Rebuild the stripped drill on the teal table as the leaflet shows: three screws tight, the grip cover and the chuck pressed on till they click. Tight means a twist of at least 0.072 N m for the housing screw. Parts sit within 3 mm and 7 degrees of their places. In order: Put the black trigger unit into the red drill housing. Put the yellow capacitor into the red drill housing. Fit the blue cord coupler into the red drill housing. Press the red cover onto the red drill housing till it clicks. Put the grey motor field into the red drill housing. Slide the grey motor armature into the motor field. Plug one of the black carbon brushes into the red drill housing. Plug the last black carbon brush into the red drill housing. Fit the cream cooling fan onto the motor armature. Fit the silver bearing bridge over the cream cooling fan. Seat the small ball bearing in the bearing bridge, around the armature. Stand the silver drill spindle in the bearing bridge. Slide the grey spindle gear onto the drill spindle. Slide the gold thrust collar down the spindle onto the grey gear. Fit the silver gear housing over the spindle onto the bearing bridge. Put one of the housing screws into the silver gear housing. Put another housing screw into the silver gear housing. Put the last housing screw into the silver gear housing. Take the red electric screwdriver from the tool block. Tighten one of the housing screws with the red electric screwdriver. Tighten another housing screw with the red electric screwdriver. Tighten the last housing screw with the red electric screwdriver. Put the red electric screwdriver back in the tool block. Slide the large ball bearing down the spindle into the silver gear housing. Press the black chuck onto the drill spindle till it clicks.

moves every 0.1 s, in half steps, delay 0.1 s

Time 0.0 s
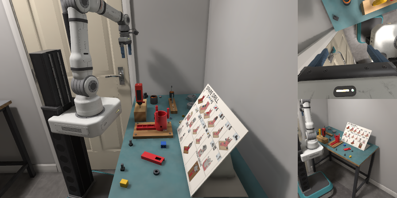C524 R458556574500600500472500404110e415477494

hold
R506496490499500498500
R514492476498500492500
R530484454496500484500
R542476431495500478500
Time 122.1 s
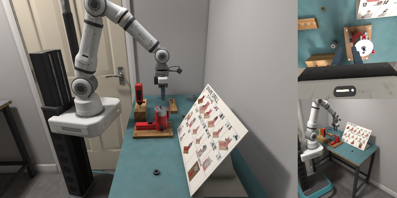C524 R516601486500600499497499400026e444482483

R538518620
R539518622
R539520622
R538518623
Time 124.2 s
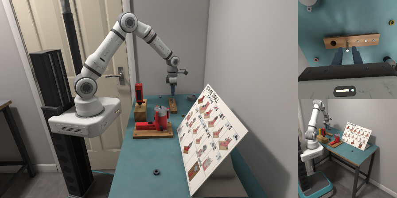C524 R534625542500600500497500400026e472504512

R500528500
R500514500
hold
hold
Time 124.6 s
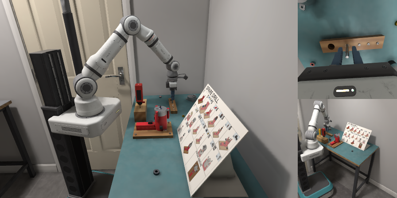C524 R534629542500600500497500400026e473506513

R500498500499500498481
hold
hold
hold
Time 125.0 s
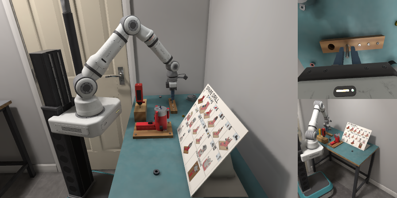C524 R534629542501600500497500400010e473506513

hold
hold
R500500500500500500496
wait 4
R500484500
R497466495
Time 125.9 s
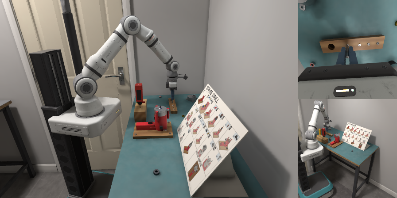C524 R534627542501600500497500400009e473505513

R490446474
R480436447
R470434421
R462440402
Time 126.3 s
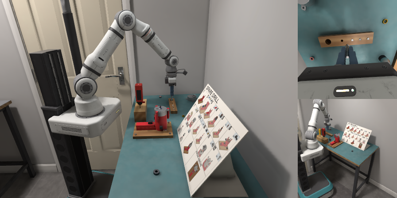C524 R530615530501600500497500400009e465497505

R457448392
R456450387
R456452387
R457452389
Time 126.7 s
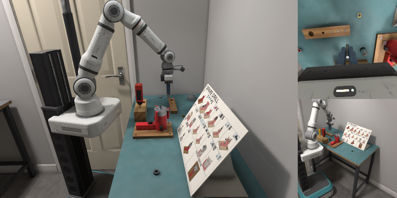C524 R522606510501600500497500400009e452487493

R457452389
R456450387
R456450387
R456452387
